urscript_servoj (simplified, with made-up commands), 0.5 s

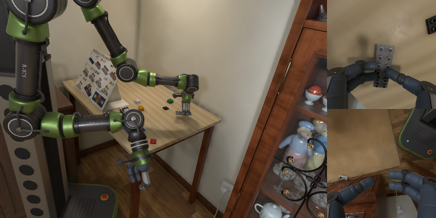R joints -7 -19 116 -43 -81 -114, 370 -278 58, -1 -12 -99, -51 86 -9, 25, tips 0 -22 130, 12 20 130, -12 20 130. L joints 3 22 67 -40 -89 -89, 596 320 35, 0 0 -100, -6 100 0, 15, tips 0 16 129, 12 -15 131, -12 -15 131. Torso joints 675. Base. Camera 384 -860 698, 7 87 -48, 99 -2 11
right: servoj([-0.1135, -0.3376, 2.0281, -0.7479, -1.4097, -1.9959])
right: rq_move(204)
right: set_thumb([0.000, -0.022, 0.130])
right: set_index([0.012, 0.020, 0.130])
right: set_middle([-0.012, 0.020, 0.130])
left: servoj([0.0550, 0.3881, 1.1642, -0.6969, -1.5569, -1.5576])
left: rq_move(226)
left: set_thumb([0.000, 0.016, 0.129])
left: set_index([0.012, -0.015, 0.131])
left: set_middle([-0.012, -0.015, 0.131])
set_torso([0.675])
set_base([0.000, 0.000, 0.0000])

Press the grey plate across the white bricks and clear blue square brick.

right: servoj([-0.1134, -0.3361, 2.0264, -0.7479, -1.4097, -1.9961])
right: set_thumb([0.000, -0.022, 0.129])
left: servoj([-0.0254, -0.0219, 1.8311, -0.6488, -1.5378, -1.9883])
left: rq_move(255)
left: set_thumb([0.000, 0.011, 0.127])
left: set_index([0.012, -0.011, 0.129])
left: set_middle([-0.012, -0.011, 0.129])
set_base([0.000, 0.000, -0.0002])
